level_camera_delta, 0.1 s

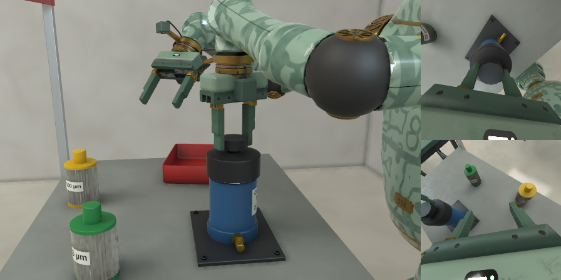R -108 152 871, -38 69 -62, -85 0 52, 79. L 40 198 702, 0 100 -1, 85 0 52, 50. Base. Camera 386, 0 27 96, 100 1 0

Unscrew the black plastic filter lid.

R500500500 L501500501499510499515 B500500500
